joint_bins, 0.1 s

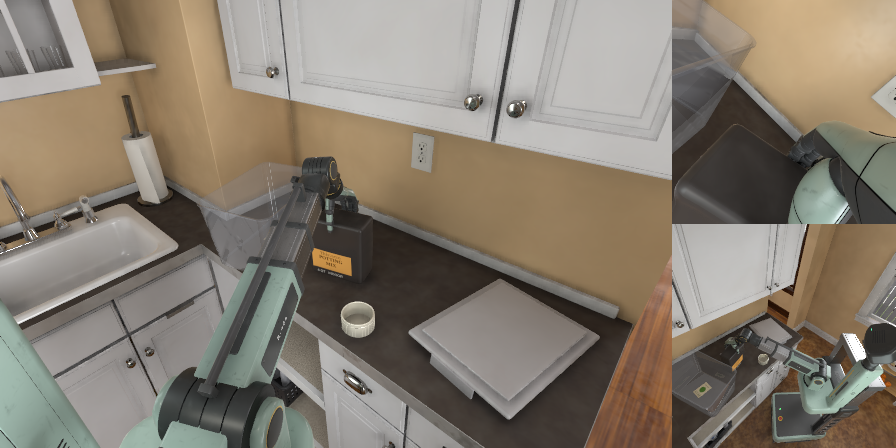R joints 17 107 81 81 -8 -71 13, 667 -197 189, 0 0 -100, 87 -49 0, 87, tips 16 -4 124, 21 99 125, 4 98 127, -13 99 123. Torso joints 630. Camera -299 -193 766, 85 0 -52, -2 -100 -4

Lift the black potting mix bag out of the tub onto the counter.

128 128 128 128 128 128 128 207 128 128 128 128 128 128 128 128 128 128 128 128 128
